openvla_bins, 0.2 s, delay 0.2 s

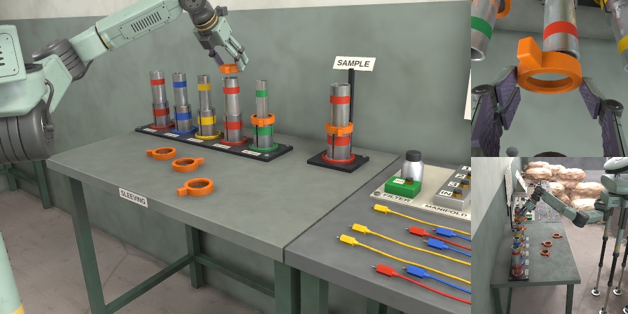R -14 -277 1243, 40 52 75, -83 -14 54, 69. Base. Camera 412, -5 -94 -34

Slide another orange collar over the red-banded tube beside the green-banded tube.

128 129 130 127 128 128 115 128 128 128
